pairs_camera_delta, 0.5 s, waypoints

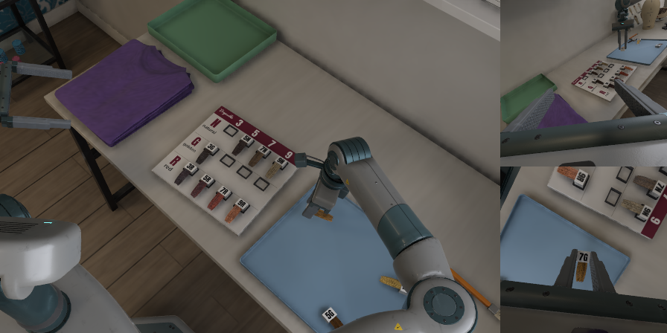R 150 102 1154, -19 47 86, 36 -78 51, 27. L -434 -160 1095, 92 4 40, 14 90 -41, 128. Base. Camera 1103, 2 -54 -84

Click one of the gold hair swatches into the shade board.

R: position x=-80 y=-60 z=+36 rotation rx=-0.7 ry=+28.5 rz=+45.2 grip=-27 | L: position x=+0 y=+0 z=+0 rotation rx=+0.2 ry=-0.2 rz=+0.1 | base forward=+0 left=+1 turn_left=+0.0
